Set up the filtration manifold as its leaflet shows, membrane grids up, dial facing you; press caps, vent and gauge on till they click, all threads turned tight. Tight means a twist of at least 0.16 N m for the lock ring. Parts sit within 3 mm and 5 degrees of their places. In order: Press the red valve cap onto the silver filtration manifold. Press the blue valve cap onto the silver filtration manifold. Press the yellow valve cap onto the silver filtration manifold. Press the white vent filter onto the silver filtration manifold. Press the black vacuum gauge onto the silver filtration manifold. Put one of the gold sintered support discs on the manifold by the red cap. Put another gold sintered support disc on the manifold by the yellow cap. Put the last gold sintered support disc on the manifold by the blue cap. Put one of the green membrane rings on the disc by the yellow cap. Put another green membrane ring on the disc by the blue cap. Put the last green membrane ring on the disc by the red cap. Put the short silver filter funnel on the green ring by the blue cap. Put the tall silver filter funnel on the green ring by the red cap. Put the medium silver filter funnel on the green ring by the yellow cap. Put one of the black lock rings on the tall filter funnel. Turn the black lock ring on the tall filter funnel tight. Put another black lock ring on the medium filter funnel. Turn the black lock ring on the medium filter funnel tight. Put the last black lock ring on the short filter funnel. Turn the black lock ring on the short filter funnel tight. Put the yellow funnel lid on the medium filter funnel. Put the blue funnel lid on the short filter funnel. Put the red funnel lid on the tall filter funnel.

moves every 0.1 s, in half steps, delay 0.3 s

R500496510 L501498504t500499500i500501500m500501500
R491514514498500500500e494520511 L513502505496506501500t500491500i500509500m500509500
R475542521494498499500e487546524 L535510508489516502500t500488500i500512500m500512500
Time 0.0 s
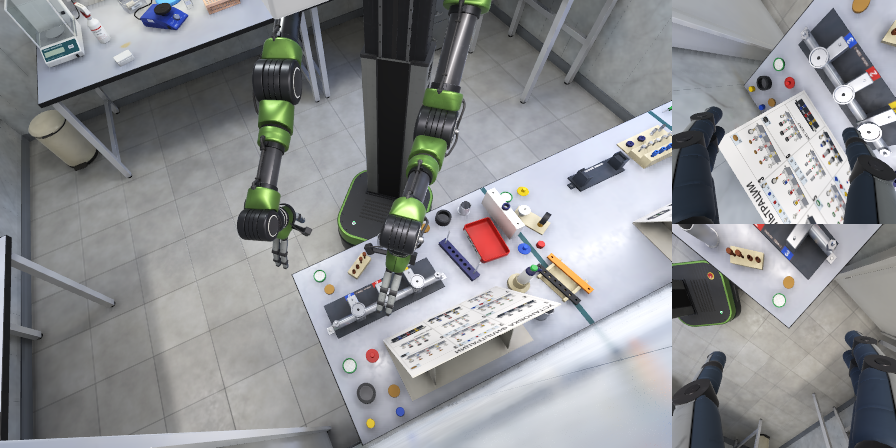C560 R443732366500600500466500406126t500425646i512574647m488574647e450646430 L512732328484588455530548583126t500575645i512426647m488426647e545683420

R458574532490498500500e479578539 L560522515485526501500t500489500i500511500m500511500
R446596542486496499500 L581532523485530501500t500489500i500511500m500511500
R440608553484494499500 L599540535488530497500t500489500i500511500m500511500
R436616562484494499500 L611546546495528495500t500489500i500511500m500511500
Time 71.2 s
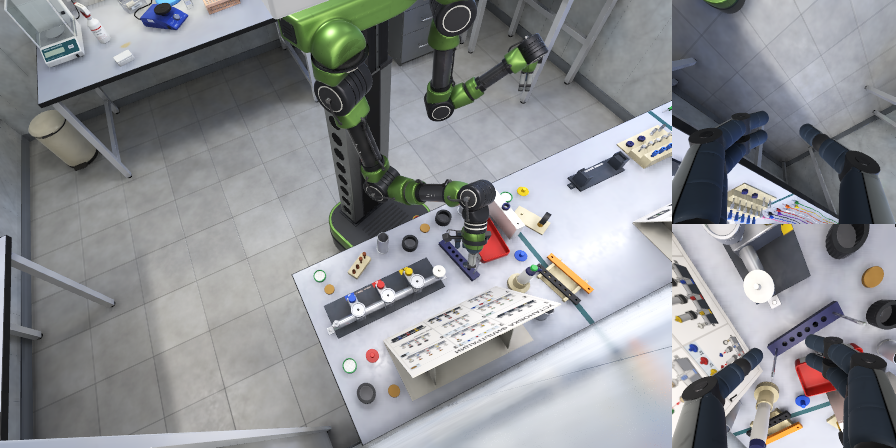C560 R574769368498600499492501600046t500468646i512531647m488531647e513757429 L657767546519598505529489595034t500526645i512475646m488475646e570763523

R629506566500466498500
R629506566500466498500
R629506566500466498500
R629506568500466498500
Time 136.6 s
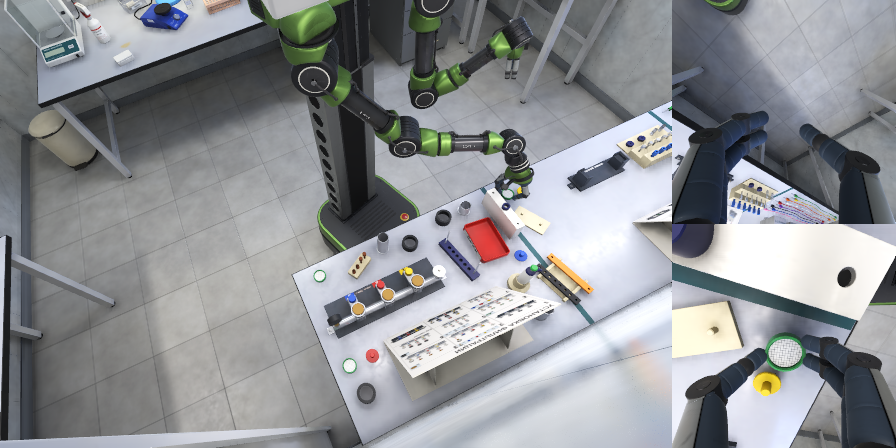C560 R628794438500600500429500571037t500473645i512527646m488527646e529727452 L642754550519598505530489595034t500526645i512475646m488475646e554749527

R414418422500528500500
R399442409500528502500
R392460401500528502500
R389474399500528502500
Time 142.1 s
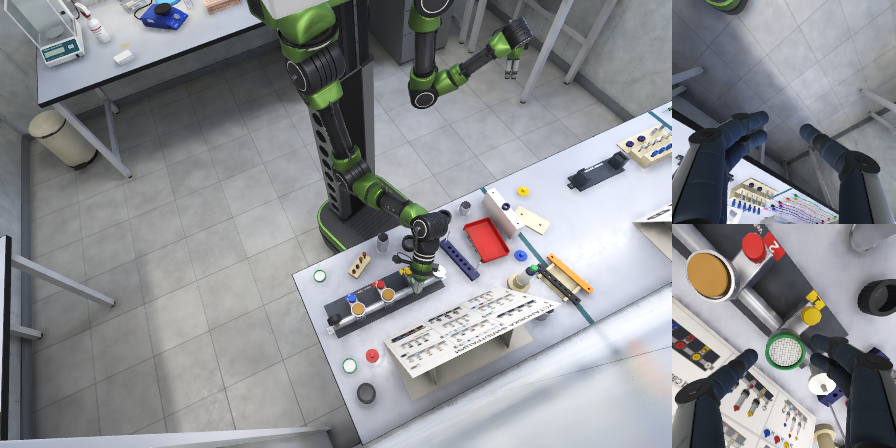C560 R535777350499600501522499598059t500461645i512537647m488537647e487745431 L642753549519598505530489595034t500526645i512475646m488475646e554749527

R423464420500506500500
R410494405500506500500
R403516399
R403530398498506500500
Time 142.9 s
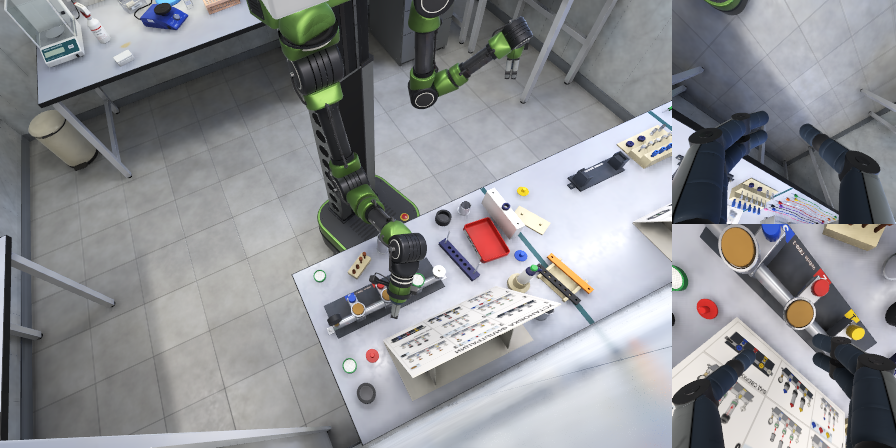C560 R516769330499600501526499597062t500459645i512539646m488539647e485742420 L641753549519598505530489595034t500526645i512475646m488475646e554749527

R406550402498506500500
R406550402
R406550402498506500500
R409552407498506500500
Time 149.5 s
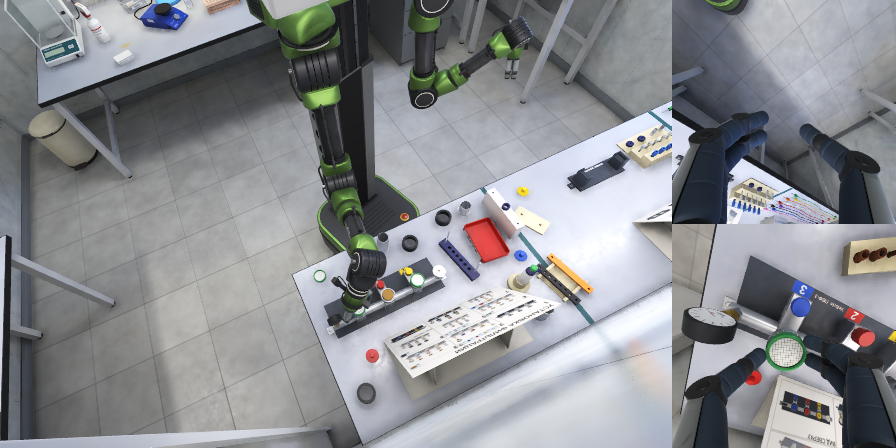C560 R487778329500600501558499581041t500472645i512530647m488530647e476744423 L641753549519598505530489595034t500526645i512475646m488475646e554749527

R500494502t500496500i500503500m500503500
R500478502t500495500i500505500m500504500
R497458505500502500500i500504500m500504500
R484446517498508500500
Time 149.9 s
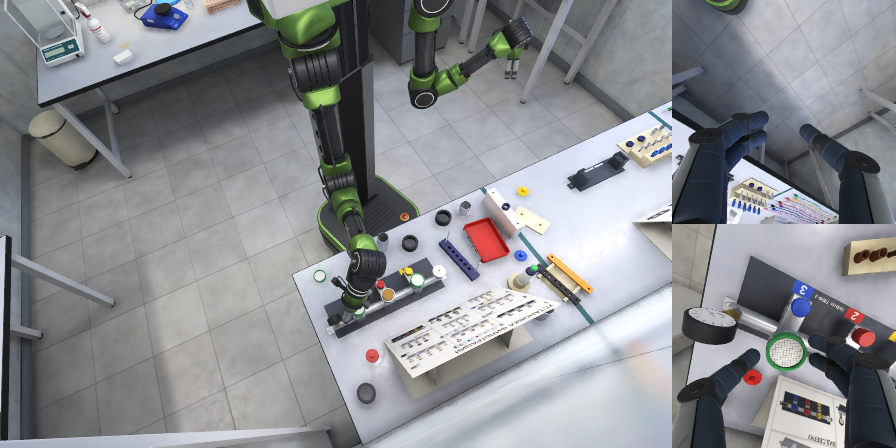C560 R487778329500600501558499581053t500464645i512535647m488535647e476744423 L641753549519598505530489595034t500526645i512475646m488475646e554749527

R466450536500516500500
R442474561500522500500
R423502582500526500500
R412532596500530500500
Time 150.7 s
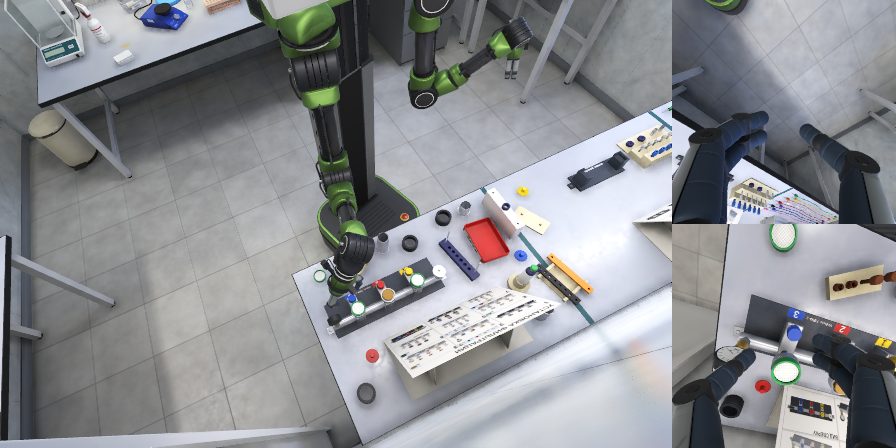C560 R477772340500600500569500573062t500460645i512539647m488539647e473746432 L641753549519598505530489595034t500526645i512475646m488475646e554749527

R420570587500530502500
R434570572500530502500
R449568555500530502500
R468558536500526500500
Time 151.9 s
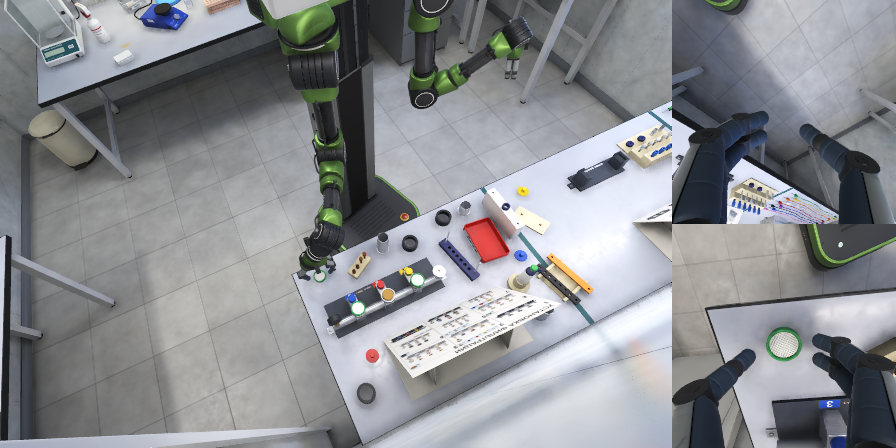C560 R453796365500600500591500541062t500460645i512539647m488539647e469749459 L642753549519598505530489595034t500526645i512475646m488475646e554749527

R496532499i500495500m500495500
R496526499t500505500i500495500m500495500
R498516502t500505500i500495500m500495500
Rt500505500i500495500m500495500
Rt500505500i500495500m500495500
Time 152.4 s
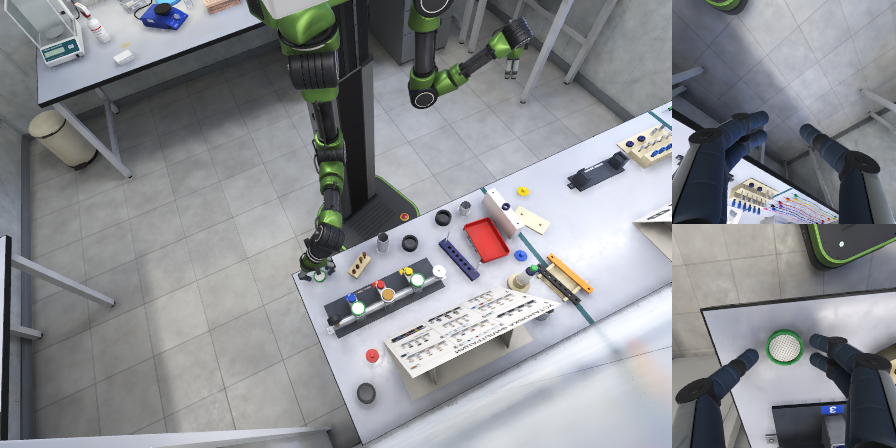C560 R453799365500600500591500541054t500464645i512535647m488535647e469749458 L642753549519598505530489595034t500526645i512475646m488475646e554749527

Rt500504500i500495500m500495500
Rt500504500i500495500m500495500
Rt500504500i500495500m500495500
Rt500499500i500499500m500495500
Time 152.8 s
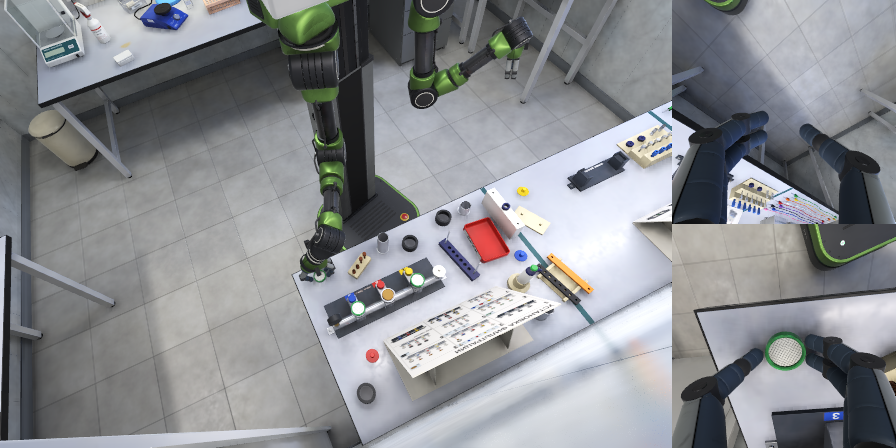C560 R453801365500600500591500541044t500469645i512530647m488531647e469749459 L642753549519598505530489595034t500526645i512475646m488475646e554749527

Rt500502499i500497499m500498499
R498500500t500506499i500495499m500496499
R502484498500498502500t500510497i500493498m500494498
R509464496500494502500t500509498
R532442486500488502500t500509498m500493498
R556430475500482500500
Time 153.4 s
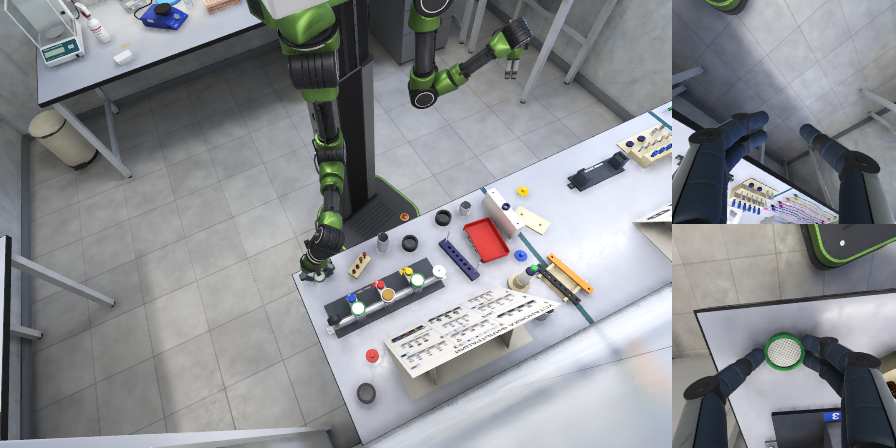C560 R453801365500600500591500541039t500471645i512527647m488527647e469749459 L642753549519598505530489595034t500526645i512475646m488475646e554749527

R583428465500478500500
R601432456500476498500
R612438452500476498500
R617440449500474498500
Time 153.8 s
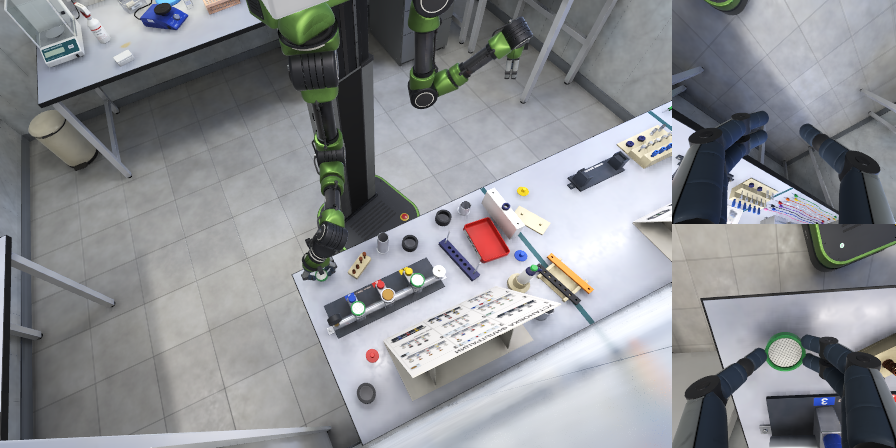C560 R457794363499600500589501546037t500472645i512527646m488527646e468749457 L641753549519598505530489595034t500526645i512475646m488475646e554749527

R619444450500474500500
R619444450500474500500
R619444450500476500500
R617444449500476498500
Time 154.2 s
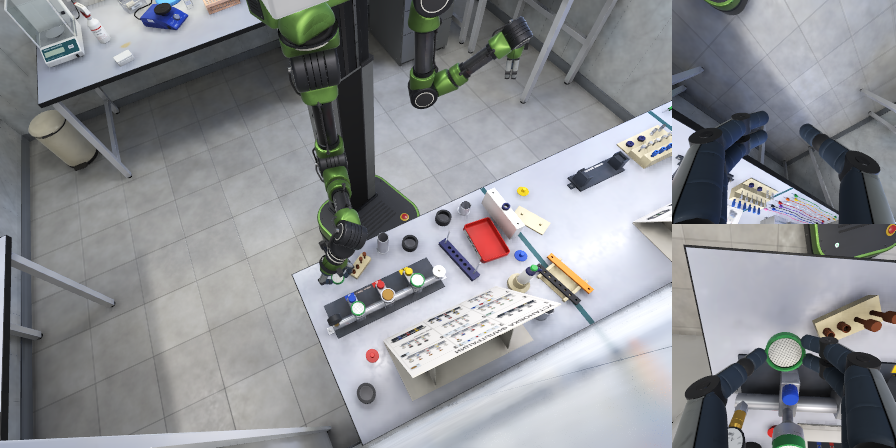C560 R473784356499600500582500557037t500472645i512527646m488527646e470749448 L642753549519598505530489595034t500526645i512475646m488475646e554749527

R615450451500476498500
R608456454500474498500
R596474461500474498500
R578492468500474498500
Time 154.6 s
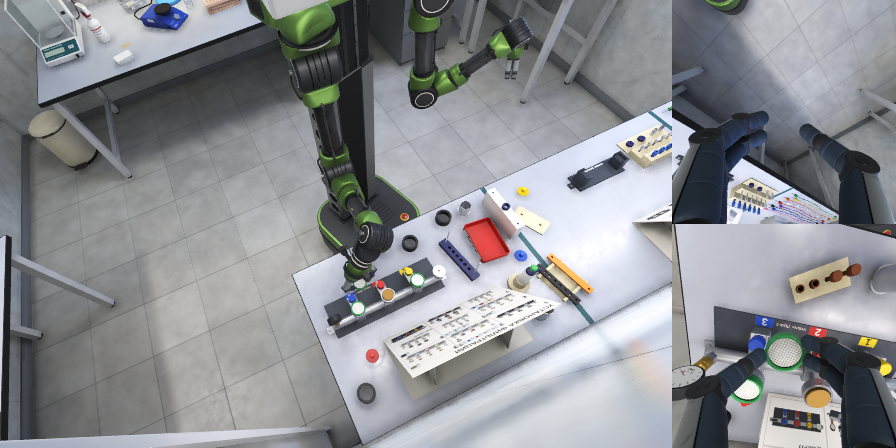C560 R492776348499600500574501567037t500472645i512527646m488527646e475747436 L642753549519598505530489595034t500526645i512475646m488475646e554749527

R554510479500478498500
R531518488498484500500
R513518495498490500500
hold
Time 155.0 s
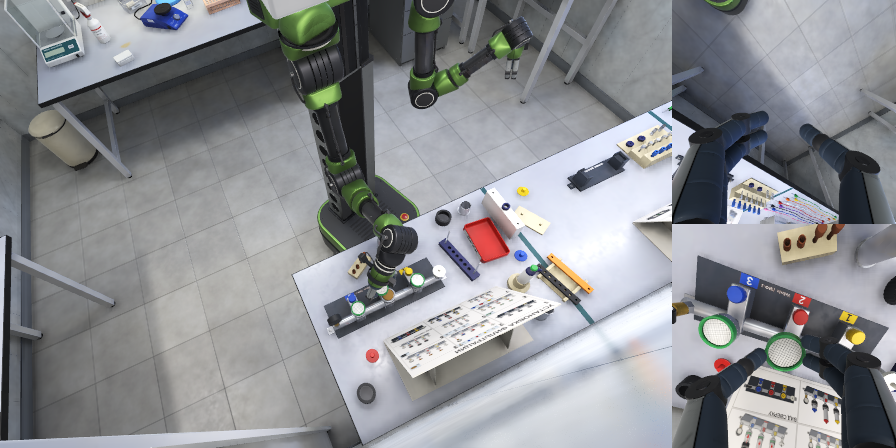C560 R508771341499600501564500577037t500472645i512527646m488527646e482744427 L642753549519598505530489595034t500526645i512475646m488475646e554749527

hold
hold
hold
R498510502502500498500
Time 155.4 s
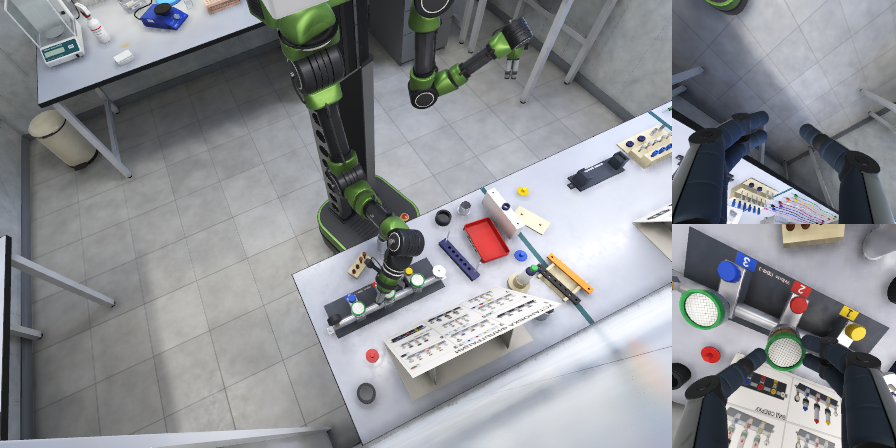C560 R512773340499600500558500581037t500472645i512527646m488527646e483744426 L641753549519598505530489595034t500526645i512475646m488475646e554749527

R498518502
R496524501
R498524500
R498520500
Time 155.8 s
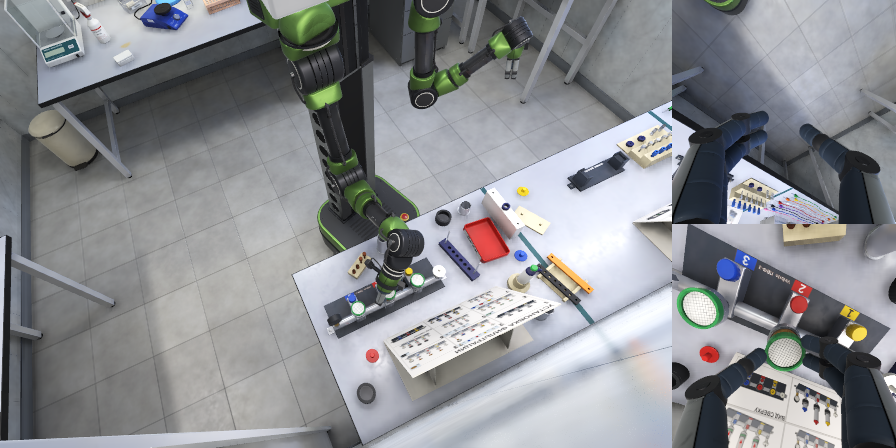C560 R512774340500600500558500582037t500472645i512527646m488527646e483744426 L642753549519598505530489595034t500526645i512475646m488475646e554749527

R498514500
R498508502
hold
hold
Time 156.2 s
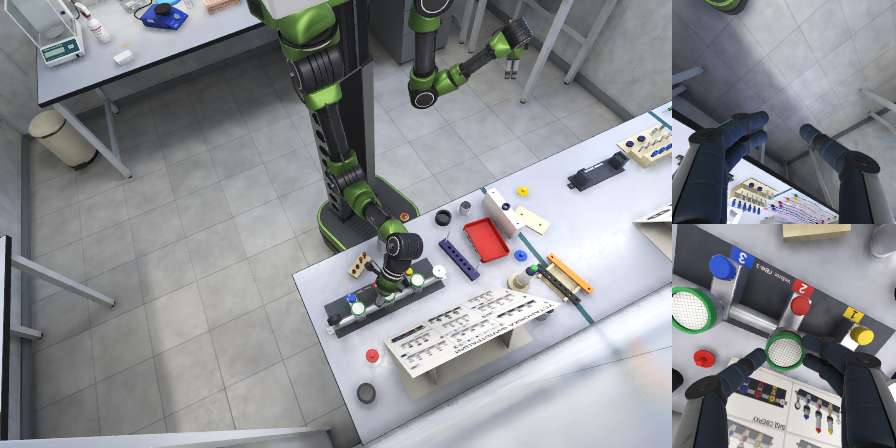C560 R512778339500600501558499581037t500472645i512527646m488527646e483744427 L641753549519598505530489595034t500526645i512475646m488475646e554749527

R498500502t500506499i500495499m500495499
R498498502t500502500i500498500m500498500
Rt500499500i500501500m500501500
Rt500498500i500502500m500502500
Rt500497500i500504500m500503500
Rt500496500i500504500m500504500
Rt500494500i500507500m500506500
hold
Rt500496500i500504500m500504500
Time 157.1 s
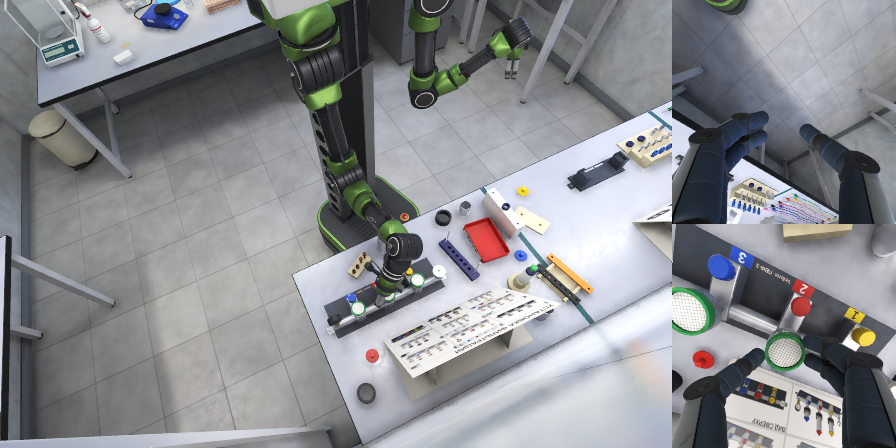C560 R511778339500600501558499581042t500470645i512529647m488529646e482744427 L642753549519598505530489595034t500526645i512475646m488475646e554749527

R500496502t500497500i500503500m500503500
R500478502
R505458507500498500500
R521444525500490500500
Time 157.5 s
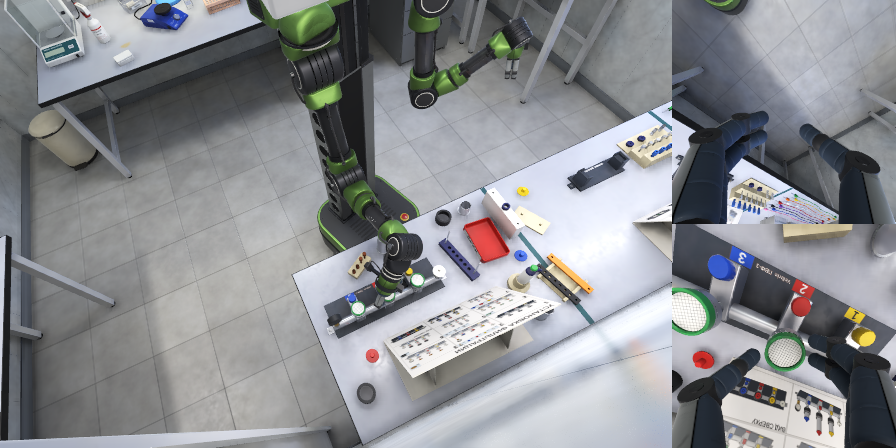C560 R511778339500600501558499581053t500465645i512535647m488534646e482744427 L642753549519598505530489595034t500526645i512475646m488475646e554749527

R542442550500482500500
R565456577500474500500
R583474598500470500500
R593490610500468500500
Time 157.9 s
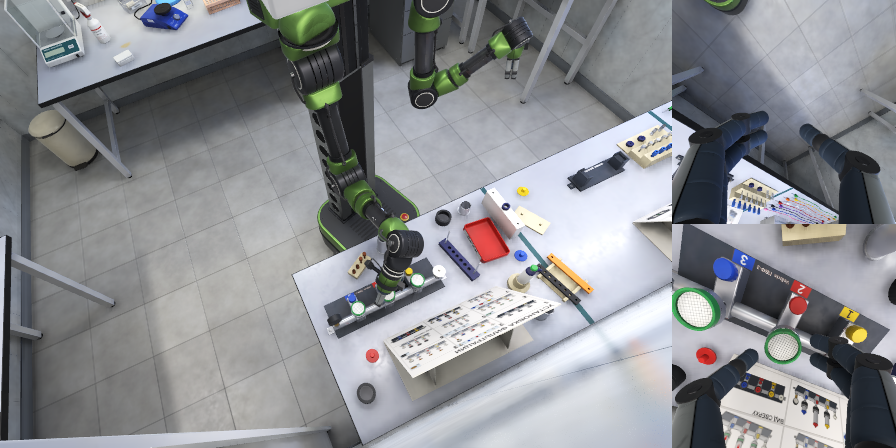C560 R512774340500600501557499582056t500463645i512536647m488536646e483744427 L641753549519598505530489595034t500526645i512475646m488475646e554749527

R599498613500466500500
R598502615500466500500
R598504615500466500500
R598506615502466498500
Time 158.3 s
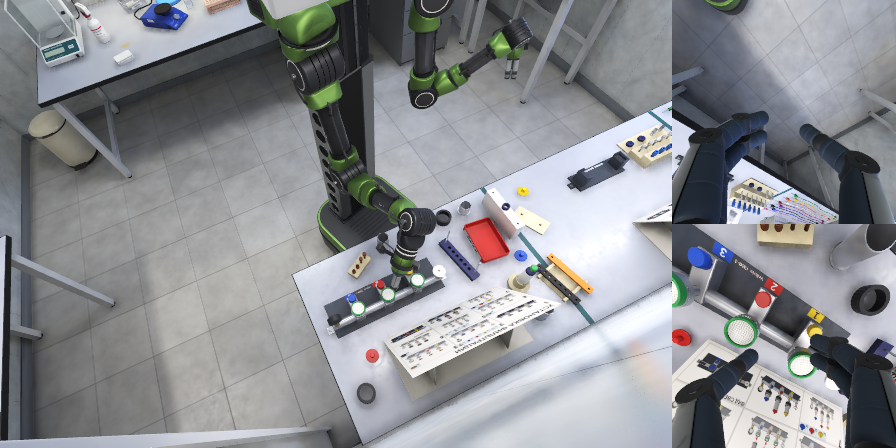C560 R524769353499600500544500590056t500463645i512536647m488536646e484746433 L642753550519598505530489595034t500526645i512475646m488475646e554749527

R598504615502466498500
R598504615502466498500
R598504615500466498500
R598504615500466498500
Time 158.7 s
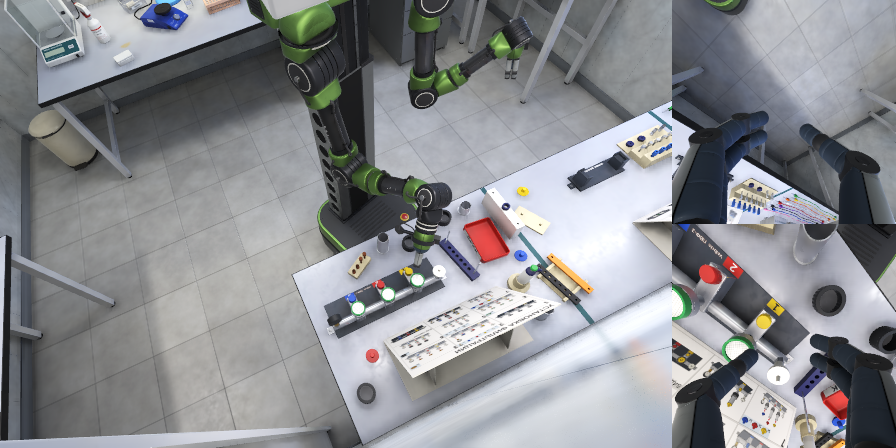C560 R540769371499600500527501596056t500463645i512536647m488536646e484747440 L642753550519598505530489595034t500526645i512475646m488475646e554749527

R598504615500466498500
R598506615500466498500
R599510613500466498500
R597516613500464498500
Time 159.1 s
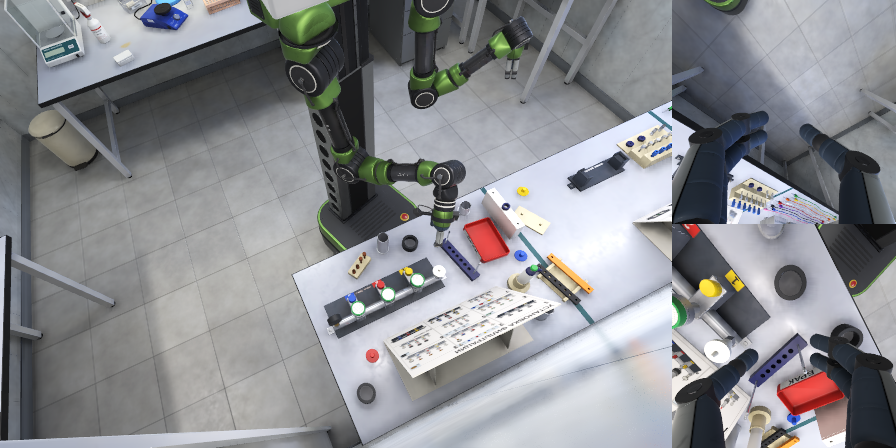C560 R555770388499600500510500600056t500463645i512536647m488536646e487747444 L642753550519598505530489595034t500526645i512475646m488475646e554749527

R595524610502464498500
R588540605502466498500
R582552595502466498500
R563564577500466498500
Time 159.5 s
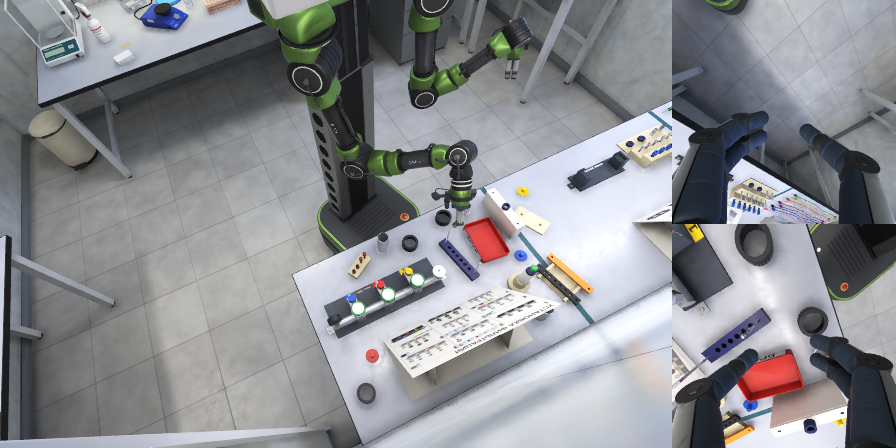C560 R571771406499600499491501600056t500463645i512536647m488536646e492746447 L642754550519598505530489595034t500526645i512475646m488475646e554749527

R544568554500466498500
R523560534500472498500
R511548517500478498500
R503530507500486498500
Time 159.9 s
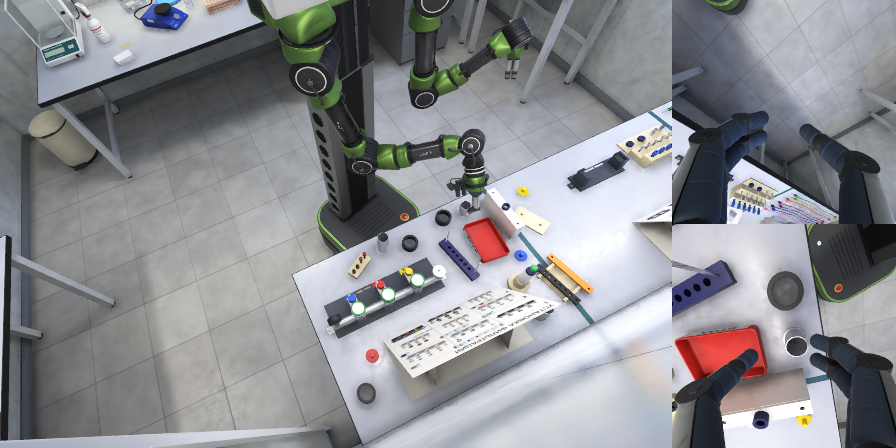C560 R584779421499600500473500596056t500463645i512536647m488536646e497745449 L642754550519598505530489595034t500526645i512475646m488475646e554749527

hold
hold
hold
hold
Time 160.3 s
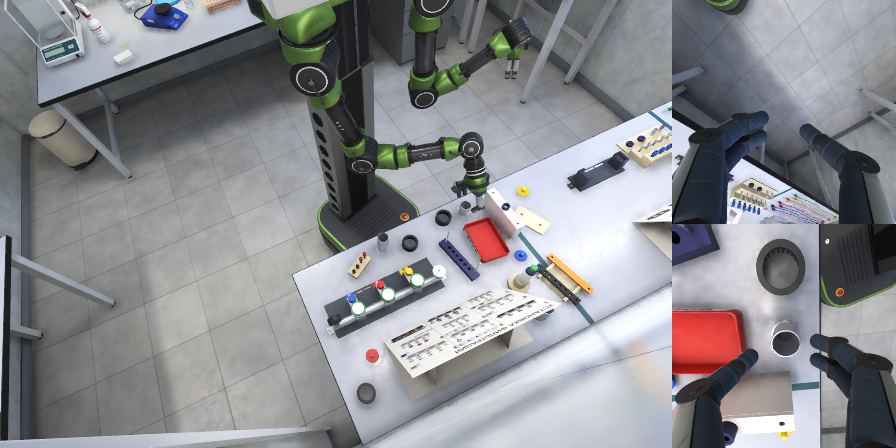C560 R588787425499600500460500592056t500463645i512536647m488536646e496745450 L642753550519598505530489595034t500526645i512475646m488475646e554749527

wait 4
R496498499
hold
hold
hold
R496522499t500504500i500496500m500496500
R494544501t500505500i500495500m500495500
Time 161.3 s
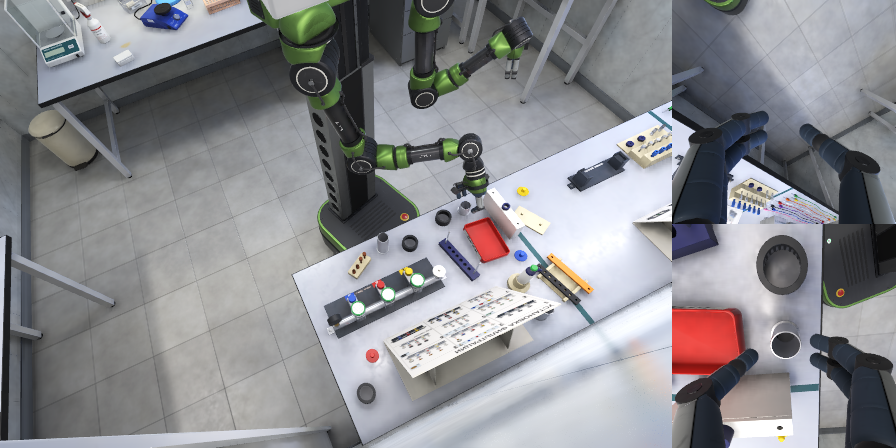C560 R588788425500600500459500591056t500463645i512536647m488536646e495745450 L642754550519598505530489595034t500526645i512475646m488475646e554749527

R494552501i500495500
R496544501t500505500i500495500m500495500
Rt500505500i500495500m500495500
Ri500495500m500495500
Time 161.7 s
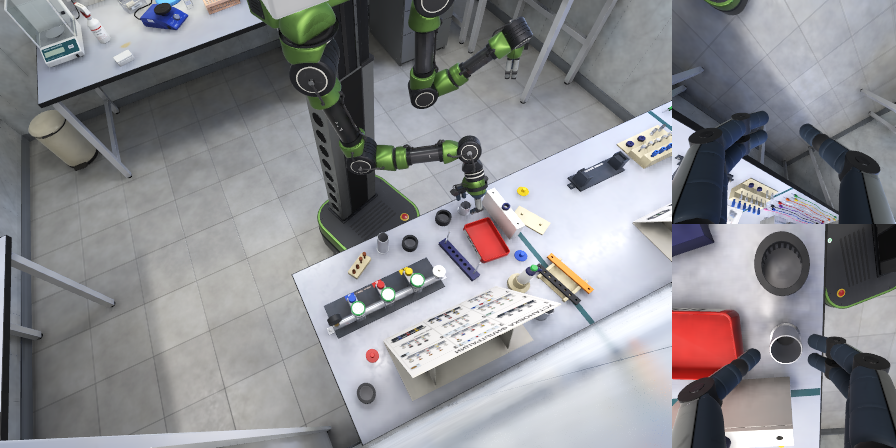C560 R587792425500600500459500591050t500466645i512533647m488533646e495745451 L642754550519598505530489595034t500526645i512475646m488475646e554749527

R498504500t500504500i500495500m500495500
Rt500504500i500495500m500495500
Rt500504500i500495500m500495500
Rt500504500i500495500m500495500
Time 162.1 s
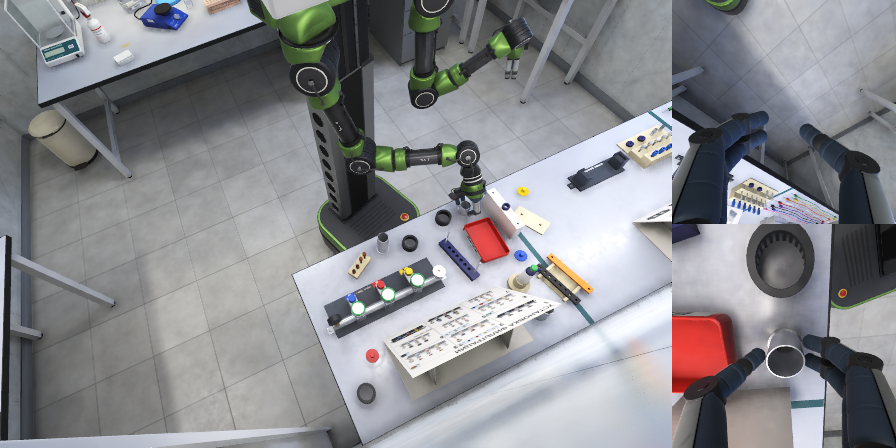C560 R587796425500600500459500591040t500471645i512528647m488528646e494746451 L642754550519598505530489595034t500526645i512475646m488475646e554749527

Rt500499500i500495500m500501500
Rt500503499i500498499m500498499
R498494500t500508498i500496499m500495499
R496478499500502500500t500513496i500493497m500491497
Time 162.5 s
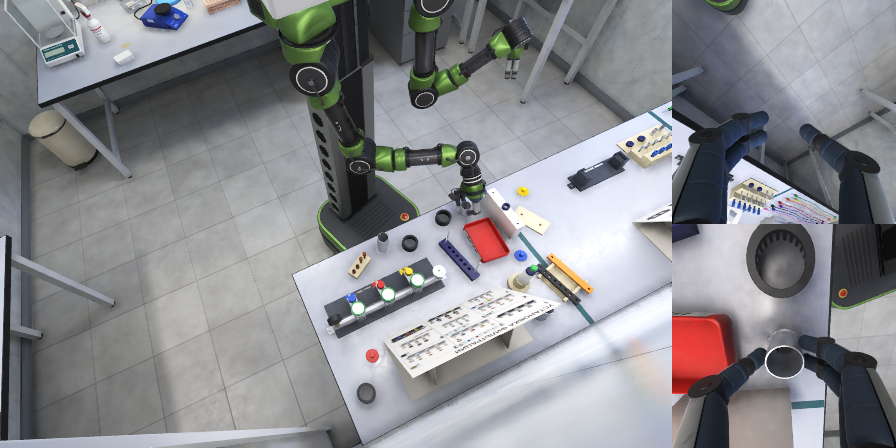C560 R587796425500600500459500591033t500474645i512524647m488524647e494746451 L642754550519598505530489595034t500526645i512475646m488475646e554749527

R493456496500506500500i500492498m500491498
R484426488500514500500i500491497m500490497
R472406476500520500500
R456396458500526500500i500490497
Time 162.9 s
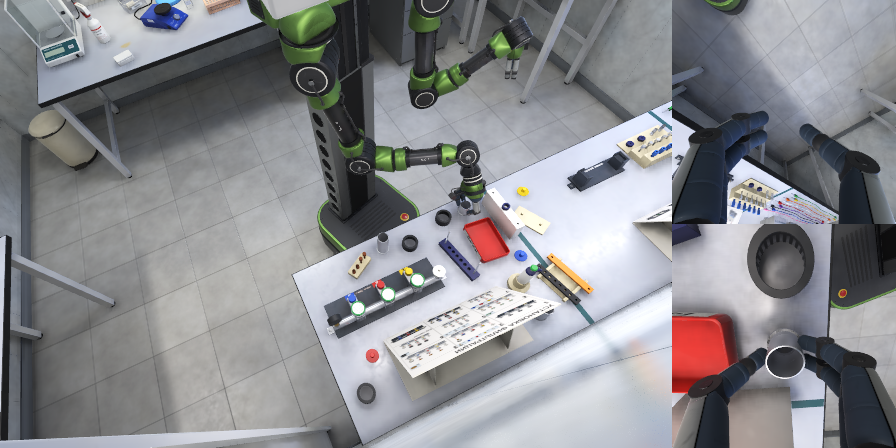C560 R587795425500600500459500591031t500475645i512523647m488524646e494746451 L642754550519598505530489595034t500526645i512475646m488475646e554749527

R439398442500528500500
R423410428500530500500
R413422418500530500500
R405438410500530502500
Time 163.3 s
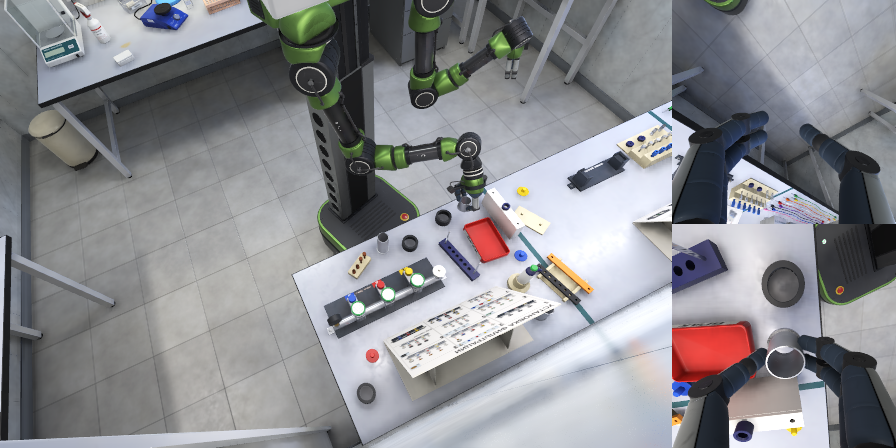C560 R583781421500600500469500595030t500476645i512523646m488524646e494745450 L642754550519598505530489595034t500526645i512475646m488475646e554749527

R399450407500530502500
R398460403500530502500
R396468402500530502500
R395474400500528502500
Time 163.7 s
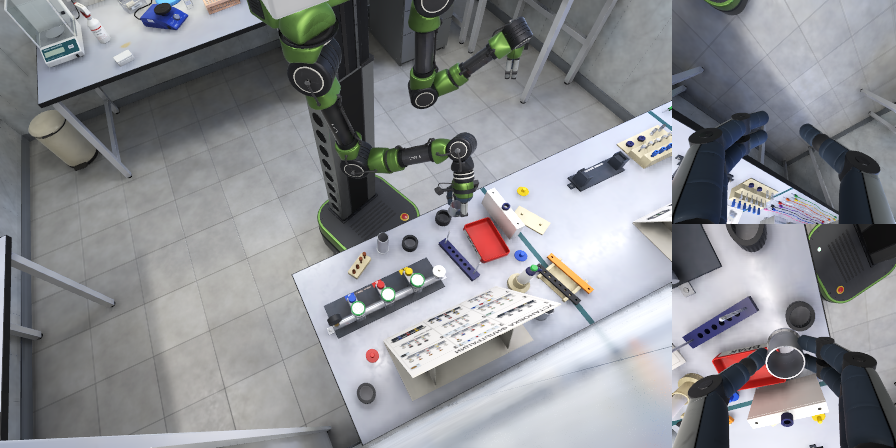C560 R570770408500600500485500599030t500476645i512523646m488524646e491746448 L642754550519598505530489595034t500526645i512475646m488475646e554749527

R395480400500528500500
R395484400500528500500
R395488400500530500500
R393490399498530502500
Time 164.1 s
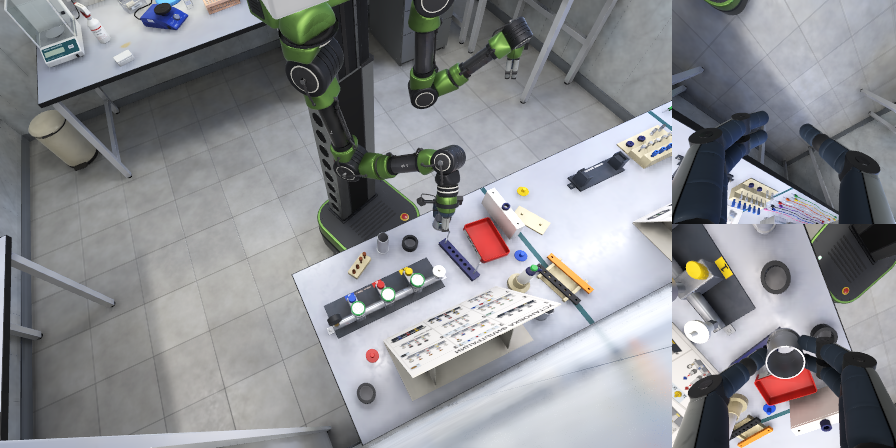C560 R555765393500600500500500600030t500476645i512523646m488524646e486747445 L642754550519598505530489595034t500526645i512475646m488475646e554749527

R393492399498530502500
R393494399498530502500
R395494400500530502500
R395494400500530502500
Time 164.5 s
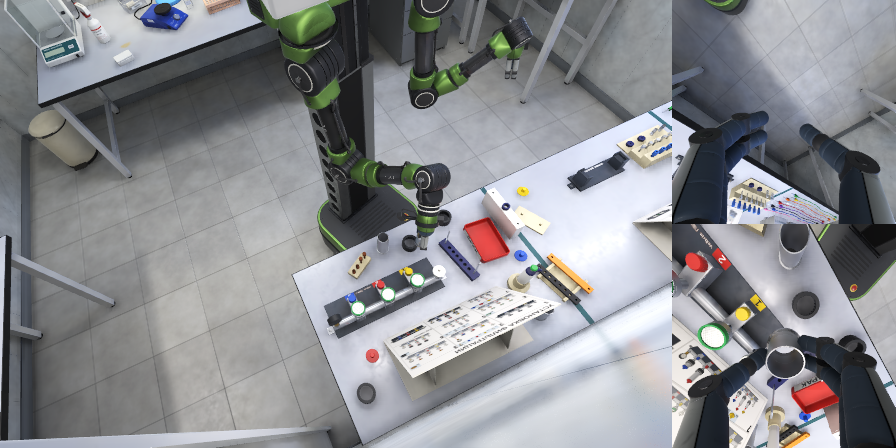C560 R539763377500600501516499599030t500476645i512523646m488524646e482748443 L642753550519598505530489595034t500526645i512475646m488475646e554749527

R395494400500530502500
R395494400498530502500
R395494400498530502500
R395494400498530502500
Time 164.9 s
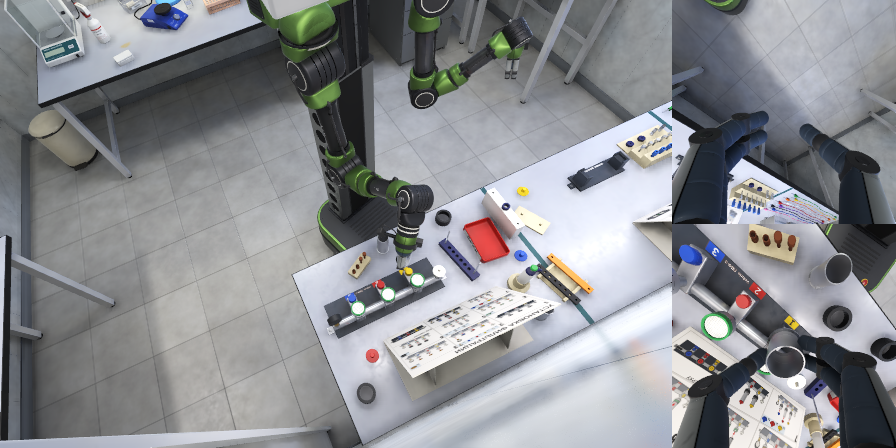C560 R522762362500600501531499595030t500476645i512523646m488524646e481747439 L642753549519598505530489595034t500526645i512475646m488475646e554749527

R395494400498530500500
R398498405498528500500
R403504410500528500500
R418514423500528502500
